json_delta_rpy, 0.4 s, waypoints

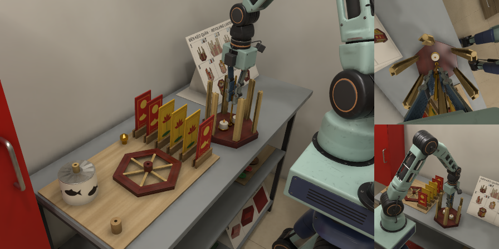R 424 -150 965, 1 0 -100, -98 18 -1, 15. Base. Camera -48 745 1501, 50 -67 -55, -79 -61 4

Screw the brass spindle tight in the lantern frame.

{"arm": {"position": {"x": -4.3, "y": -0.3, "z": -2.1}, "rotation": {"roll": 0.1, "pitch": 0.4, "yaw": -51.0}, "grip": 0.07}, "base": {"forward": -0.2, "left": -0.1, "turn_left": 0.0}}
